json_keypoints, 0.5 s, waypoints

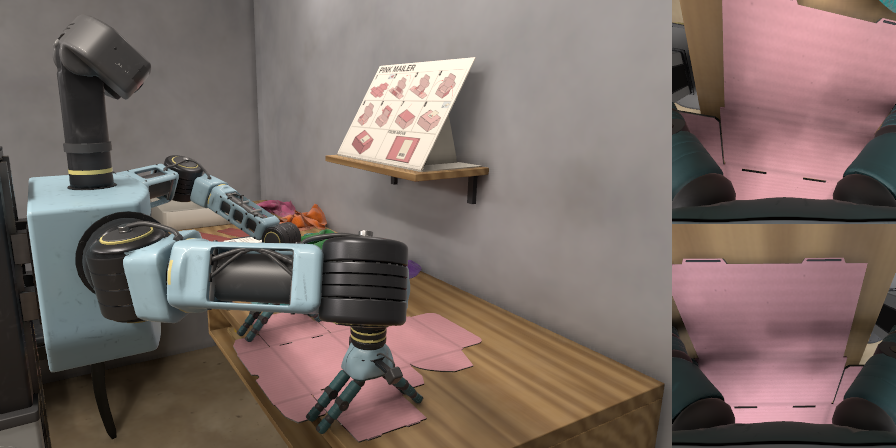R 426 -191 -3, -1 1 -100, -100 2 1, 112, tips 19 -94 113, 19 94 113, -19 95 113, -19 -92 115. L 431 187 -3, -3 0 -100, 99 15 -3, 112, tips 19 96 112, 19 -95 113, -19 -95 113, -19 94 113. Base. Camera -11 -875 528, 47 85 -24, 87 -48 0
{"right": {"points": [427.2, -191.7, 116.8, 491.9, -192.4, -3.9, 360.2, -189.8, -2.6], "thumb": [18.6, -94.0, 113.2], "index": [18.6, 94.4, 113.1], "middle": [-18.6, 94.7, 112.8], "ring": [-18.6, -91.5, 115.1]}, "left": {"points": [434.8, 186.8, 117.3, 496.0, 196.7, -4.8, 365.9, 176.5, -0.6], "thumb": [18.6, 95.5, 111.9], "index": [18.6, -94.7, 112.7], "middle": [-18.6, -94.6, 112.7], "ring": [-18.6, 93.6, 113.4]}, "base": [0.0, 0.0, 0.000]}

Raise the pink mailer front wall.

{"right": {"points": [425.3, -193.0, 115.4, 487.9, -193.5, -6.3, 356.3, -191.6, -2.8], "thumb": [18.6, -95.6, 112.0], "index": [18.6, 94.0, 113.0], "middle": [-18.6, 94.7, 112.9], "ring": [-18.6, -97.9, 108.8]}, "left": {"points": [430.0, 185.0, 116.0, 488.8, 195.2, -7.2, 358.8, 175.1, -0.5], "thumb": [18.6, 95.5, 112.1], "index": [18.6, -93.8, 113.0], "middle": [-18.6, -93.7, 113.0], "ring": [-18.6, 95.3, 111.5]}, "base": [0.2, -0.6, 0.000]}
